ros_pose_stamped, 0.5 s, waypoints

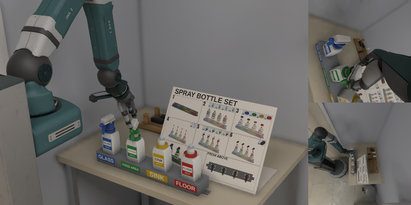R 504 34 199, 8 -26 -96, 90 43 -4, 41, tips 15 8 124, 15 82 126, 6 45 63. Base. Camera -680 -944 889, 74 55 -38, 58 -81 -4
pose: {position: {x: 0.5037, y: 0.0344, z: 0.1986}, orientation: {x: 0.528, y: 0.838, z: -0.090, w: 0.104}}
gripper: {position: 0.0410}
thumb: {thumb_x: 0.0146, thumb_y: 0.0075, thumb_z: 0.1244}
index: {index_x: 0.0147, index_y: 0.0825, index_z: 0.1256}
middle: {middle_x: 0.0062, middle_y: 0.0446, middle_z: 0.0632}
base: {forward: 0.0000, left: 0.0000, turn_left: 0.000}

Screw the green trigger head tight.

pose: {position: {x: 0.5054, y: 0.0288, z: 0.2046}, orientation: {x: 0.586, y: 0.802, z: -0.032, w: 0.111}}
gripper: {position: 0.0516}
thumb: {thumb_x: 0.0146, thumb_y: 0.0012, thumb_z: 0.1245}
index: {index_x: 0.0146, index_y: 0.0924, index_z: 0.1257}
middle: {middle_x: 0.0062, middle_y: 0.0433, middle_z: 0.0735}
base: {forward: -0.0003, left: 0.0000, turn_left: 0.000}
